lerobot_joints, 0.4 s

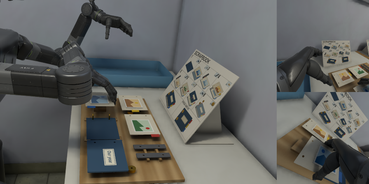R joints 103 22 -87 120 56 -98 93, 456 -11 69, 2 -3 -100, 100 2 2, 96, tips 15 -17 120, 21 108 123, 4 99 125, -13 105 122, -28 99 105. L joints 65 42 3 101 76 -88 39, 548 283 292, 21 -73 -65, -96 -3 -28, 96, tips 15 12 123, 21 -106 124, 4 -106 125, -13 -107 122, -28 -104 102. Torso joints 181. Base. Camera 405 -1064 521, 18 92 -36, 98 -16 10
{"right_j1.pos": 102.6, "right_j2.pos": 21.7, "right_j3.pos": -87.0, "right_j4.pos": 119.7, "right_j5.pos": 56.4, "right_j6.pos": -97.6, "right_j7.pos": 93.3, "right_grip.pos": 100, "right_thumb_x.pos": 15.3, "right_thumb_y.pos": -17.4, "right_thumb_z.pos": 120.2, "right_index_x.pos": 20.8, "right_index_y.pos": 107.7, "right_index_z.pos": 123.0, "right_middle_x.pos": 4.0, "right_middle_y.pos": 99.3, "right_middle_z.pos": 125.0, "right_ring_x.pos": -12.7, "right_ring_y.pos": 105.0, "right_ring_z.pos": 121.8, "right_little_x.pos": -28.3, "right_little_y.pos": 98.8, "right_little_z.pos": 104.9, "left_j1.pos": 65.1, "left_j2.pos": 42.4, "left_j3.pos": 2.6, "left_j4.pos": 101.1, "left_j5.pos": 76.2, "left_j6.pos": -87.7, "left_j7.pos": 38.9, "left_grip.pos": 100, "left_thumb_x.pos": 15.0, "left_thumb_y.pos": 12.0, "left_thumb_z.pos": 123.1, "left_index_x.pos": 21.1, "left_index_y.pos": -105.7, "left_index_z.pos": 124.2, "left_middle_x.pos": 4.0, "left_middle_y.pos": -106.2, "left_middle_z.pos": 125.3, "left_ring_x.pos": -12.6, "left_ring_y.pos": -106.9, "left_ring_z.pos": 121.5, "left_little_x.pos": -28.1, "left_little_y.pos": -104.4, "left_little_z.pos": 102.2, "t1.pos": 181.2, "forward.pos": 0.0, "left.pos": 0.0, "turn_left.pos": 0.0}

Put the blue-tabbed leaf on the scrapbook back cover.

{"right_j1.pos": 102.2, "right_j2.pos": 37.2, "right_j3.pos": -86.6, "right_j4.pos": 126.7, "right_j5.pos": 56.4, "right_j6.pos": -94.3, "right_j7.pos": 85.2, "right_grip.pos": 94, "right_thumb_x.pos": 14.7, "right_thumb_y.pos": -14.5, "right_thumb_z.pos": 121.1, "right_index_x.pos": 20.8, "right_index_y.pos": 104.4, "right_index_z.pos": 123.8, "right_middle_x.pos": 4.0, "right_middle_y.pos": 96.7, "right_middle_z.pos": 125.2, "right_ring_x.pos": -13.5, "right_ring_y.pos": 104.9, "right_ring_z.pos": 121.7, "right_little_x.pos": -28.3, "right_little_y.pos": 98.8, "right_little_z.pos": 105.0, "left_j1.pos": 65.0, "left_j2.pos": 42.4, "left_j3.pos": 2.7, "left_j4.pos": 101.0, "left_j5.pos": 76.2, "left_j6.pos": -87.6, "left_j7.pos": 38.7, "left_grip.pos": 100, "left_thumb_x.pos": 15.0, "left_thumb_y.pos": 11.9, "left_thumb_z.pos": 123.1, "left_index_x.pos": 21.1, "left_index_y.pos": -105.6, "left_index_z.pos": 124.2, "left_middle_x.pos": 4.0, "left_middle_y.pos": -106.2, "left_middle_z.pos": 125.3, "left_ring_x.pos": -12.6, "left_ring_y.pos": -106.9, "left_ring_z.pos": 121.5, "left_little_x.pos": -28.1, "left_little_y.pos": -104.4, "left_little_z.pos": 102.2, "t1.pos": 181.7, "forward.pos": 0.1, "left.pos": 0.0, "turn_left.pos": 0.0}
